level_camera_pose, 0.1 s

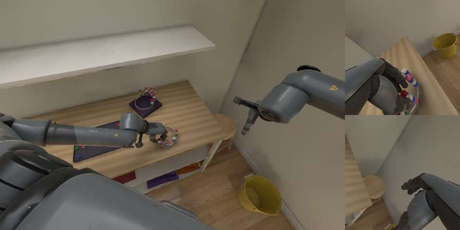R 306 426 309, 0 100 0, 61 0 79, 96, tips 17 -13 122, 29 106 123, 6 107 125, -18 107 121. L -71 630 339, 0 100 -1, -89 -1 -45, 20, tips 17 -28 124, 25 -66 125, 6 -65 124, -13 -40 66. Camera 1500, 0 78 63, 100 0 0
R576607327500600500561500579096t500500500i500500500m500500500r500500500 L482657335500600499411499455020t500500500i500500500m500500500r500500500

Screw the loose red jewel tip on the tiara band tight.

R577607327 L482657335500600500436500423020t500499500m500500501
